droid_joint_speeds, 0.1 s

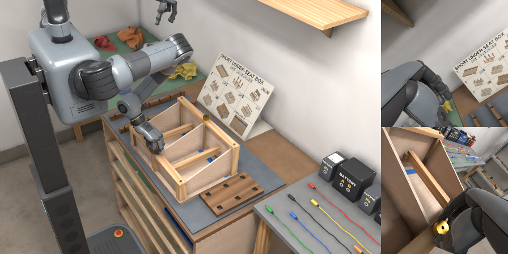R joints 97 14 -126 110 -103 75 4, 302 -101 146, 0 0 -100, 41 -91 0, 20, tips 17 28 123, 25 66 125, 6 63 124, -13 40 63. L joints 121 89 -117 97 -83 52 -149, 600 277 510, 0 0 -100, -100 -2 0, 54, tips 17 13 122, 24 -58 126, 6 -57 124, -12 -33 68. Torso joints 880. Base. Camera -204 -1165 1196, 42 66 -62, 84 -54 1

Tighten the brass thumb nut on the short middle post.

[-0.34, 0.33, 0.20, -0.45, 0.79, 0.14, 0.51, 0.95, 0.000, 0.000, 0.000, 0.000, 0.000, 0.000, 0.000, 0.000, 0.000, 0.000, 0.000, 0.000, 0.00, 0.00, 0.00, 0.00, 0.00, 0.00, 0.00, 0.44, 0.000, 0.000, 0.000, 0.000, 0.000, 0.000, 0.000, 0.000, 0.000, 0.000, 0.000, 0.000, 0.000, 0.000, 0.000, 0.00]
